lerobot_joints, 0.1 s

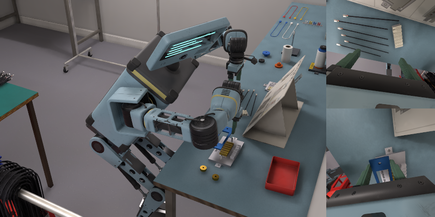R joints 134 21 -89 111 99 -91 8, 432 -36 65, -1 0 -100, 99 -13 -1, 51. L joints 139 60 -78 129 -71 103 -115, 397 253 135, 2 0 -100, -12 -99 0, 110. Torso joints 257. Base. Camera 673 -1390 1091, -31 77 -56, 93 36 -2
{"right_j1.pos": 134.5, "right_j2.pos": 20.9, "right_j3.pos": -88.6, "right_j4.pos": 111.3, "right_j5.pos": 99.4, "right_j6.pos": -91.3, "right_j7.pos": 8.2, "right_grip.pos": 47, "left_j1.pos": 138.9, "left_j2.pos": 60.2, "left_j3.pos": -78.3, "left_j4.pos": 128.8, "left_j5.pos": -71.1, "left_j6.pos": 103.1, "left_j7.pos": -115.4, "left_grip.pos": 100, "t1.pos": 257.4, "forward.pos": 0.0, "left.pos": 0.0, "turn_left.pos": 0.0}

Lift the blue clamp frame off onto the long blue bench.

{"right_j1.pos": 135.1, "right_j2.pos": 16.1, "right_j3.pos": -89.4, "right_j4.pos": 114.5, "right_j5.pos": 99.8, "right_j6.pos": -89.4, "right_j7.pos": 15.8, "right_grip.pos": 38, "left_j1.pos": 139.2, "left_j2.pos": 60.1, "left_j3.pos": -78.1, "left_j4.pos": 128.7, "left_j5.pos": -70.8, "left_j6.pos": 103.3, "left_j7.pos": -115.3, "left_grip.pos": 100, "t1.pos": 255.2, "forward.pos": -0.1, "left.pos": 0.2, "turn_left.pos": 0.0}
